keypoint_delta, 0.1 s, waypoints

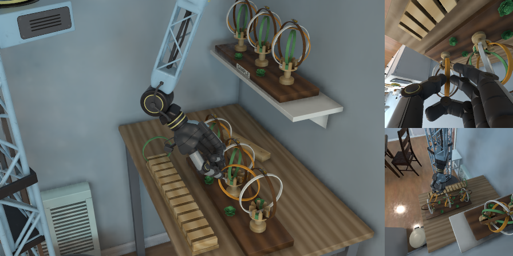R 77 739 999, 64 74 -20, 35 -5 94, 5, tips 0 -17 176, 30 18 178, 0 11 177, -30 -25 119. Base. Camera 949, 0 51 86, 100 0 0

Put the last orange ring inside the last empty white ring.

R510504495501502505497502496t500506498i500500500m500493497r500500500 B500500500
